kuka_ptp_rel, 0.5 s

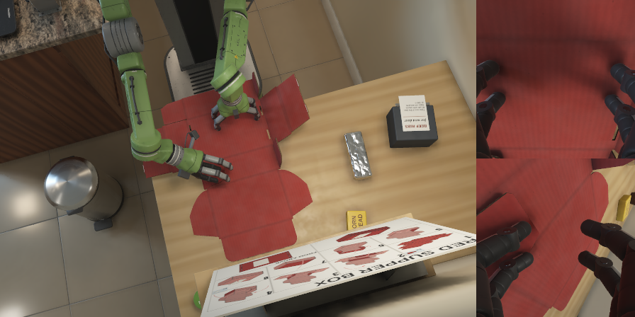R joints 3 31 22 32 71 -80 -54, 713 -54 51, 36 67 -65, 31 57 76, 48, tips 18 -31 147, 18 33 146, -18 32 146, -18 -33 147. L joints -19 4 55 38 40 -118 -31, 536 36 16, 1 0 -100, 1 100 0, 110, tips 18 62 147, 18 -64 146, -18 -63 146, -18 64 146. Torso joints 766. Base. Camera 1058 0 1253, -30 0 -95, 26 96 -8

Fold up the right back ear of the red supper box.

R: PTP_REL {A1 6.16, A2 -7.42, A3 13.19, A4 5.89, A5 4.82, A6 -15.85, A7 10.79}
R: GRIP(49.7)
R: SET_thumb({thumb_x 0.0, thumb_y -1.0, thumb_z -0.1})
L: PTP_REL {A1 -0.05, A2 -0.09, A3 0.12, A4 -0.04, A5 0.06, A6 -0.12, A7 0.23}
L: GRIP(106.7)
L: SET_thumb({thumb_x 0.4, thumb_y 1.1, thumb_z -0.3})
L: SET_index({index_x 0.0, index_y 1.4, index_z -0.4})
